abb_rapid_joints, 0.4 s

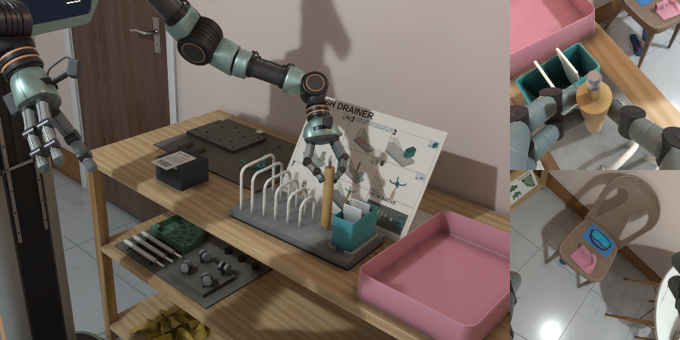R joints 8 14 137 6 -104 61, 505 -285 1231, 65 -9 -75, 41 -79 45, 126, tips 0 -75 146, 12 74 147, -12 74 147. L joints 20 31 51 74 -62 6, 586 402 956, 49 -49 -73, -73 -68 -4, 17, tips 0 18 145, 12 -17 146, -12 -16 147. Torso joints 930. Base. Camera 1174 -802 1606, -50 75 -43, 83 56 1
T_ROB_R: MoveAbsJ [7.8,13.7,136.8,6.3,-103.6,61.5], vmax, fine, tool0;
T_ROB_R: g_MoveTo 126.1;
T_ROB_R: Set_thumb [0.0,-74.9,145.6];
T_ROB_R: Set_index [11.5,73.7,146.7];
T_ROB_R: Set_middle [-11.5,73.7,146.7];
T_ROB_L: MoveAbsJ [19.8,30.8,51.0,74.4,-62.0,5.9], vmax, fine, tool0;
T_ROB_L: g_MoveTo 16.9;
T_ROB_L: Set_thumb [0.0,17.6,145.0];
T_ROB_L: Set_index [11.5,-16.6,146.3];
T_ROB_L: Set_middle [-11.5,-16.3,146.8];
Set_torso [929.8];
Set_base [0.0,0.0,0.0];

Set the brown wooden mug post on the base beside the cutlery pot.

T_ROB_R: Set_index [11.5,73.6,146.8];
T_ROB_R: Set_middle [-11.5,73.6,146.8];
T_ROB_L: MoveAbsJ [21.1,30.0,47.6,74.6,-61.4,3.3], vmax, fine, tool0;
T_ROB_L: g_MoveTo 2.4;
T_ROB_L: Set_thumb [0.0,1.7,138.6];
T_ROB_L: Set_index [11.5,-3.7,141.3];
T_ROB_L: Set_middle [-11.5,-3.2,141.8];
Set_base [-0.1,0.0,0.0];
